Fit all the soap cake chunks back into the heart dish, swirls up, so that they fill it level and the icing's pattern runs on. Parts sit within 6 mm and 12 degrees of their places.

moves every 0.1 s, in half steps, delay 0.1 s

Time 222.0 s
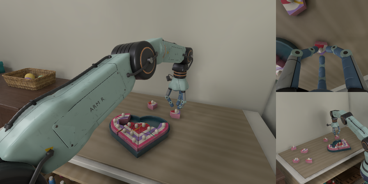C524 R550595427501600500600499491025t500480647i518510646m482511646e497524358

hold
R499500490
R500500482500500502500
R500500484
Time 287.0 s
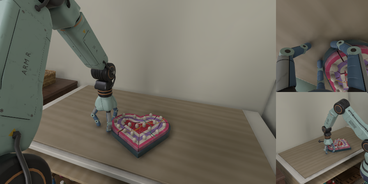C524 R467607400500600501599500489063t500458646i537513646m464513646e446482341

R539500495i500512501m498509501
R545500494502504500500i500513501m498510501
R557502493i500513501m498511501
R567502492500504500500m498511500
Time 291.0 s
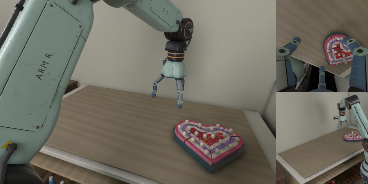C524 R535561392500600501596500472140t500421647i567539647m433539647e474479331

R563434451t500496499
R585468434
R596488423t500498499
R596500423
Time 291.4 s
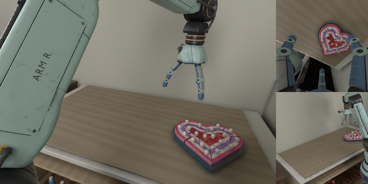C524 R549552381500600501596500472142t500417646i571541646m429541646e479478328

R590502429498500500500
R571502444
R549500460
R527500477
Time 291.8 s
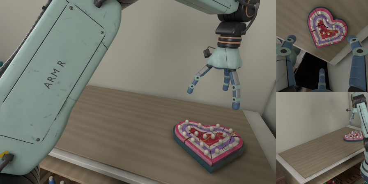C524 R568552366500600500596500472142t500418646i571541646m429541646e492482323

R513500492
hold
hold
hold
R500500498
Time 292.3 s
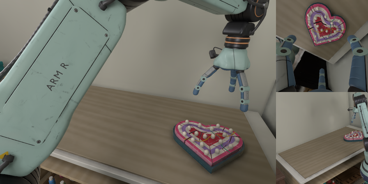C524 R569552365500600500596500472142t500418646i571541646m429541646e493482323

hold
R500500500
hold
hold
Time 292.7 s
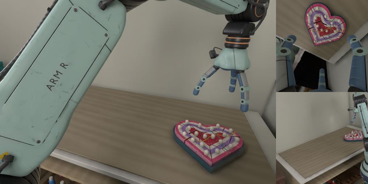C524 R570552365500600500596500472142t500418646i571541646m429541646e493482323

hold
hold
hold
hold
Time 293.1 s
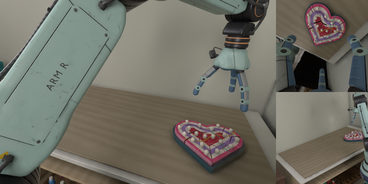C524 R569552365500600500596500472142t500418646i571541646m429541646e493482323

done
